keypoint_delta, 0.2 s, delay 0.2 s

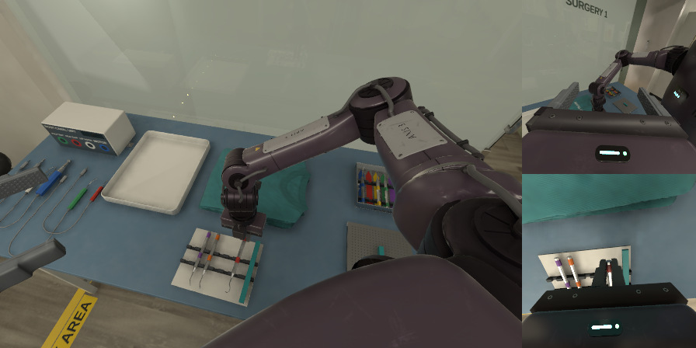R -44 693 317, 0 100 0, 96 0 -27, 9. L -239 240 139, 80 7 60, 60 -7 -80, 110. Base. Camera 1609, 0 78 62, 100 0 0

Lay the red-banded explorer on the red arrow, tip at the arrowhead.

R573473525511501510489501491 L500500500501500500501500500
